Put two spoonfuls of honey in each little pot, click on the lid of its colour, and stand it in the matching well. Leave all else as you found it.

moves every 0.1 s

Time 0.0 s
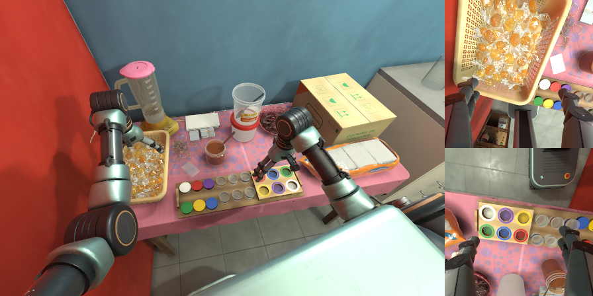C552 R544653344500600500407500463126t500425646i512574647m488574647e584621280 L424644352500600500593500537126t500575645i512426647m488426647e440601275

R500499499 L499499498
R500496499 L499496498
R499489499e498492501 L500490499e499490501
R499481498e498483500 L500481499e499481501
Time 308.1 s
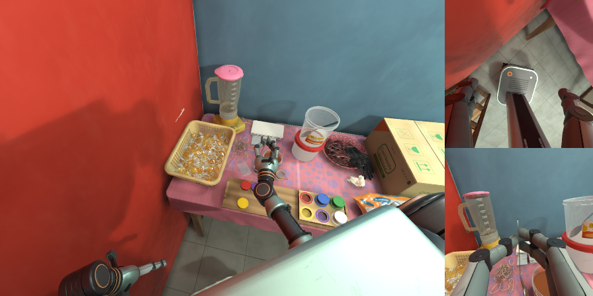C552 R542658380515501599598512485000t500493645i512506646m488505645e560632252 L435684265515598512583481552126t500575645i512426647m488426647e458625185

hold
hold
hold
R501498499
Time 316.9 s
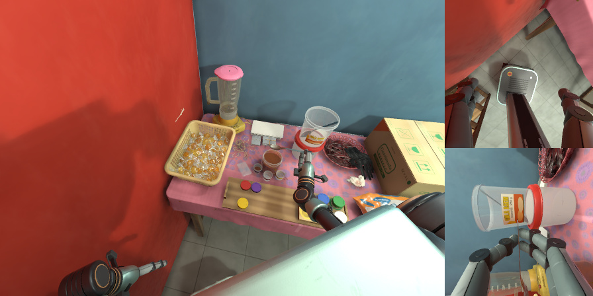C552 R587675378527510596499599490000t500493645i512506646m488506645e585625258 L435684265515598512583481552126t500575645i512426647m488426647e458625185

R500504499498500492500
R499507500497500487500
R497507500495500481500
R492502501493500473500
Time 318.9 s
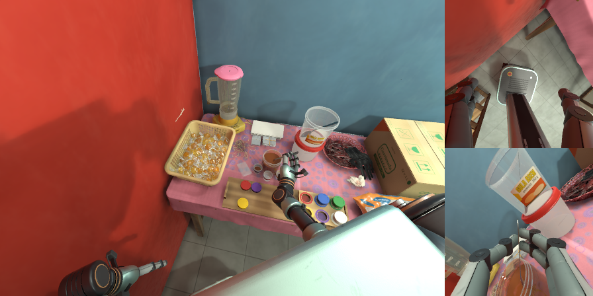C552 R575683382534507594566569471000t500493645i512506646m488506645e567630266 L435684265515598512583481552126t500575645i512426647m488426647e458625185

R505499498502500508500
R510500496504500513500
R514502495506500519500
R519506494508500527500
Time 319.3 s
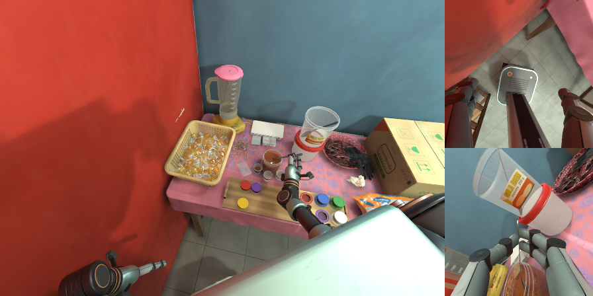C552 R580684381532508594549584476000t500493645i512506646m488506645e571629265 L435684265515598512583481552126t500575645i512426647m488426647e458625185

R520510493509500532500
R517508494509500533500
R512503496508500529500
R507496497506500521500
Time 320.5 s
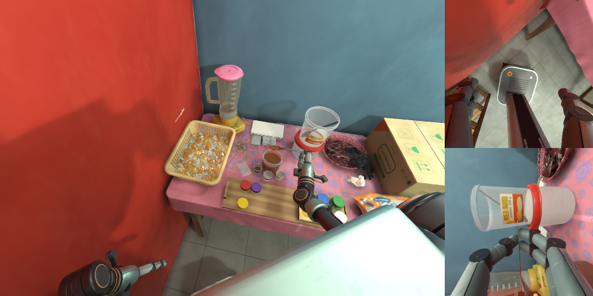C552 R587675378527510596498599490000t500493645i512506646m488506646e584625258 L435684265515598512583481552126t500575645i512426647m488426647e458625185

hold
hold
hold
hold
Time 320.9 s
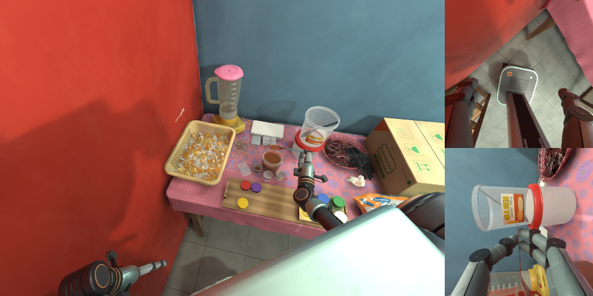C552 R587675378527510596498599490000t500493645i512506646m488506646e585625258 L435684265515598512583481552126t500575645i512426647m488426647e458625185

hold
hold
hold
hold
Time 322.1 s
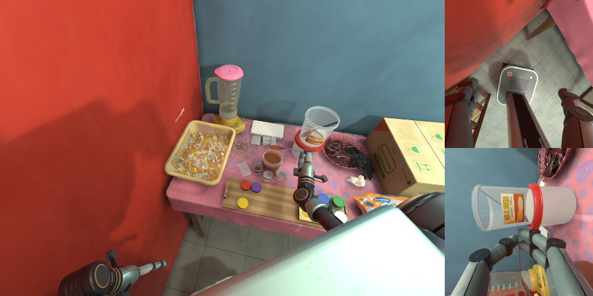C552 R587675378527510596498599490000t500493645i512506646m488506646e585625258 L435684265515598512583481552126t500575645i512426647m488426647e458625185

hold
hold
hold
hold
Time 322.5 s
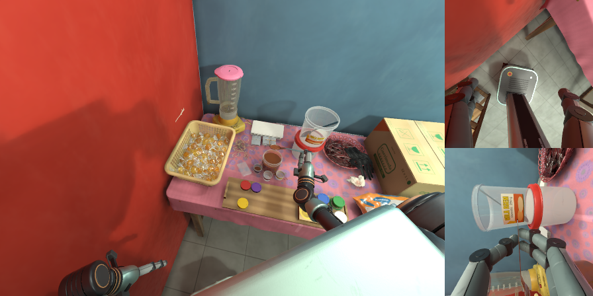C552 R587675378527510596498599490000t500493645i512506646m488506646e585625258 L435684265515598512583481552126t500575645i512426647m488426647e458625185

hold
hold
hold
hold
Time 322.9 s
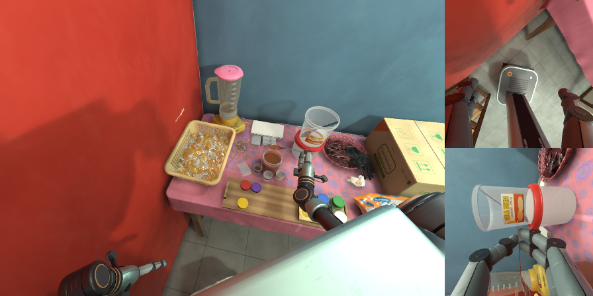C552 R587675378527510596498599490000t500493645i512506646m488506646e585625258 L435684265515598512583481552126t500575645i512426647m488426647e458625185

R501503501
R501507503
R502513505
R502518506
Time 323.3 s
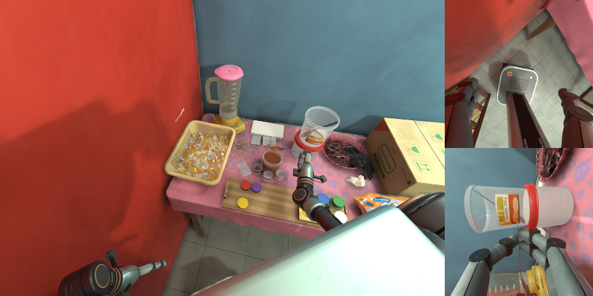C552 R588679380527510596498600490000t500493645i512506646m488506646e583625260 L435684265515598512583481552126t500575645i512426647m488426647e458625185

R501520503
R499518498
R497511487500500499500
R494505474500500498500
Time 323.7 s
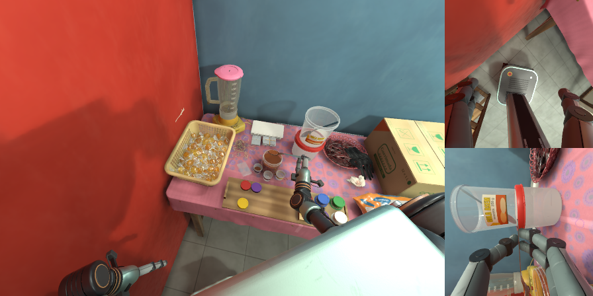C552 R588686377527510596499600490000t500493645i512506646m488506646e578627263 L435684265515598512583481552126t500575645i512426647m488426647e458625184

R490503458499500497500
R487502449498500495500
R489493461497500489500
R492483481496500482500
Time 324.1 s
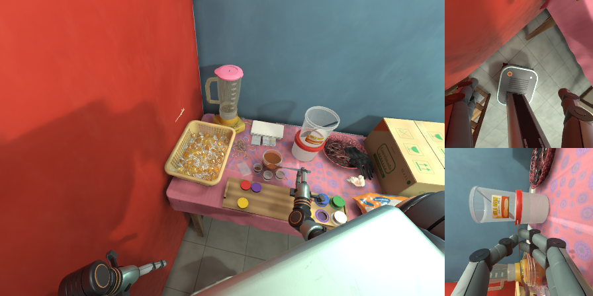C552 R583684362528510595511598486000t500493645i512506646m488506646e579626249 L435684265515598513583481552126t500575645i512426647m488426647e458625185

R490477496493500473500
R487475503491500467500
R480474506490500462500
R473476507489500461500
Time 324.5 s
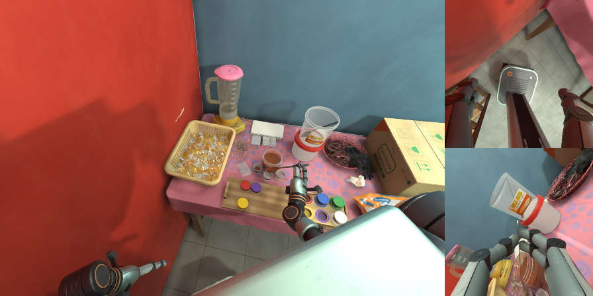C552 R578676362532508594550583476000t500493645i512506646m488506646e579626244 L435684265515598512583481552126t500575645i512426647m488426647e458625185

R468480508490500463500
R467483508491500465500
R469487508492500470500
R475490507493500476500
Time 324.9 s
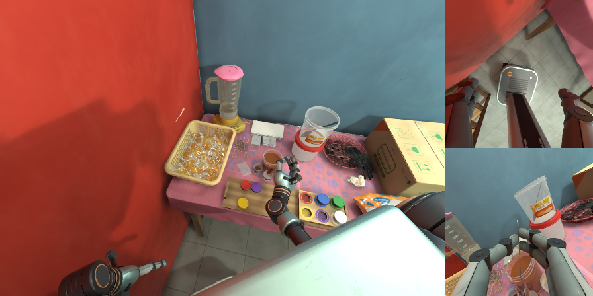C552 R564668366536504593584542465000t500493645i512506646m488506646e568630245 L435684265515598512583481552126t500575645i512426647m488426647e458625185

R483491505496499484500
R490491503498499490500
R492491501498499493500
R492490501498500494500
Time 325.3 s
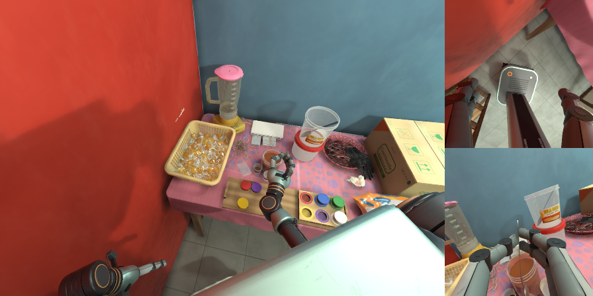C552 R559665367536503593589527465000t500493645i512506646m488506646e564630245 L435684265515598512583481552126t500575645i512426647m488426647e458625185

R492490501498500494500
R492491502499500494500
R492491502499500494500
R492491502498500494500
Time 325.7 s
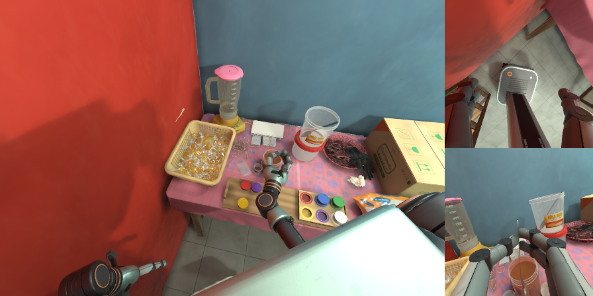C552 R556661368536502593591519464000t500493645i512506646m488506646e561631245 L435684265515598512583481552126t500575645i512426647m488426647e458625185

R492491501498500493500
R493492501498500494500
R495493500499500496500
R498495500
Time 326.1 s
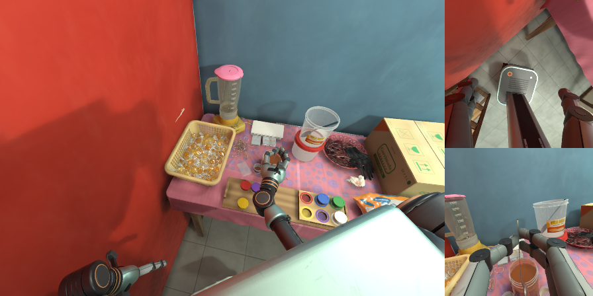C552 R553658369537501593592511464000t500493645i512506646m488506646e559631245 L435684265515598512583481552126t500575645i512426647m488426647e458625185

R500497499
R501497499
hold
hold
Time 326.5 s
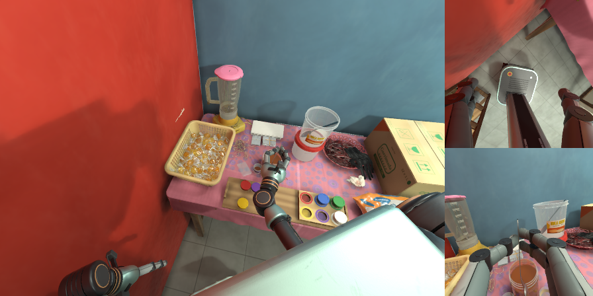C552 R553658369536501593593511464000t500493645i512506646m488506646e559631245 L435684265515598512583481552126t500575645i512426647m488426647e458625185

hold
hold
hold
hold
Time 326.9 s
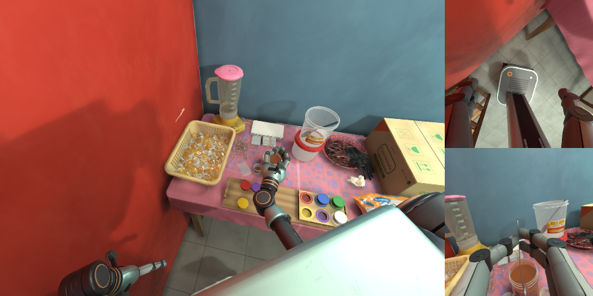C552 R553658369536501593593511464000t500493645i512506646m488506646e559631245 L435684265515598512583481552126t500575645i512426647m488426647e458625185

hold
R504498498501500504500
R510497497503500509500
R520499494505500516500
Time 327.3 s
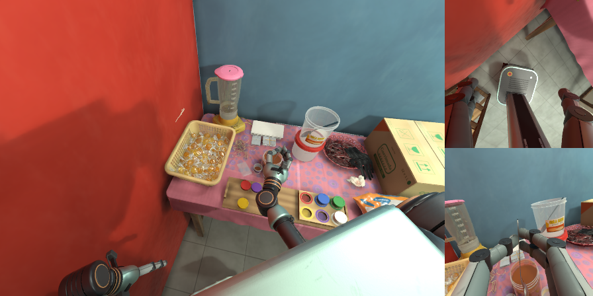C552 R556657368536502593591520464000t500493645i512506646m488506646e562631244 L435684265515598512583481552126t500575645i512426647m488426647e458625185

R528503491507500522500
R535508489508500529500
R538515489509500533500
R538521489510500535500
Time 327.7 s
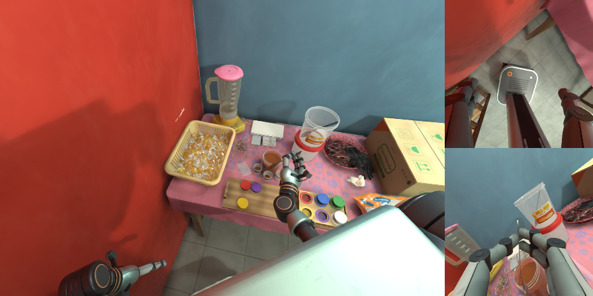C552 R570662364534506594574560469000t500493645i512506646m488506646e575627242 L435684265515598512583481552126t500575645i512426647m488426647e458625185

R536527489510501536500
R530530490510501536500
R524532492510500536500
R518532494510500534500
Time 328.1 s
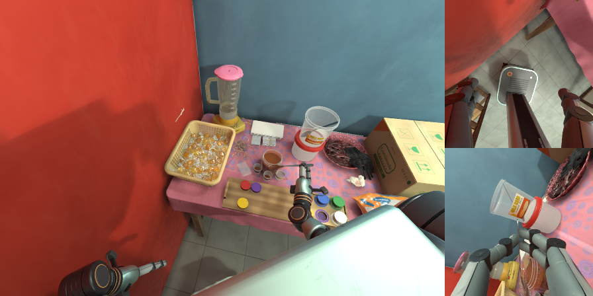C552 R582675361530509595534592480000t500493645i512506646m488506646e583624243 L435684265515598512583481552126t500575645i512426647m488426647e458625185

R513532496509500531500
R508528497508501528500
R504525498506501525500
R501519499505500519500
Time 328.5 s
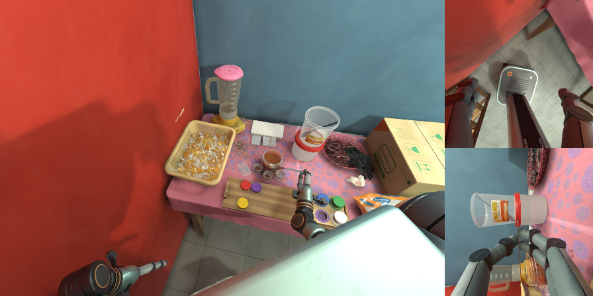C552 R586687360527510596497600491000t500493645i512506646m488506646e581626247 L435684265515598512583481552126t500575645i512426647m488426647e458625185

R501513503504500514500
R503505524
R506498545499500499500
R505487546496500488500
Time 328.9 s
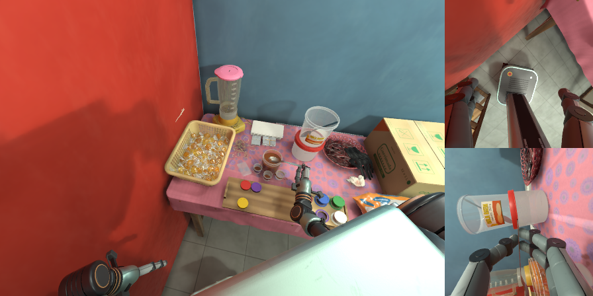C552 R587689372527509596492599492000t500493645i512506646m488506646e578628258 L435684265515598513583481552126t500575645i512426647m488426647e458625185

R502478534493500478500
R495475517491500471500
R490474507491500466500
R485478502490500465500
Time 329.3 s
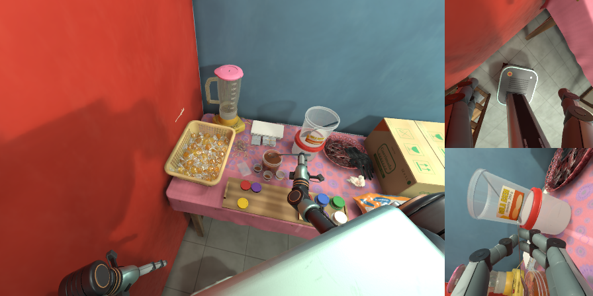C552 R585679379531509595534592480000t500493645i512506646m488506646e579627261 L435684265515598512583481552126t500575645i512426647m488426647e458625185

R481491503490500465500
R477504505491500468500
R478511506494500477500
R483510505497500488500
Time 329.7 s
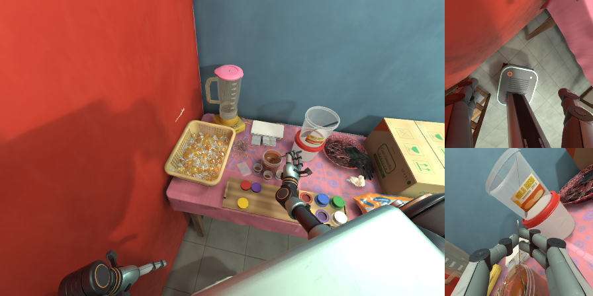C552 R577681381534507594566570471000t500493645i512506646m488506646e571629263 L435684265515598512583481552126t500575645i512426647m488426647e458625185

R490508502
R495505500
R498502499
hold
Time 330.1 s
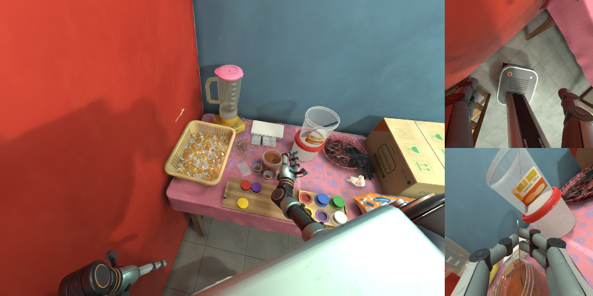C552 R575683382534507594567568471000t500493645i512506646m488506646e567630266 L435684265515598512583481552126t500575645i512426647m488426647e458625185

hold
hold
hold
hold
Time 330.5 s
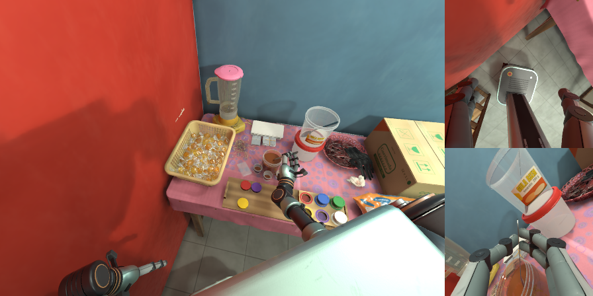C552 R575683382534507594567568471000t500493645i512506646m488506646e567630266 L435684265515598512583481552126t500575645i512426647m488426647e458625185

R503499498501500503500
R506499497502500507500
R510500496504500514500
R514502495506500520500
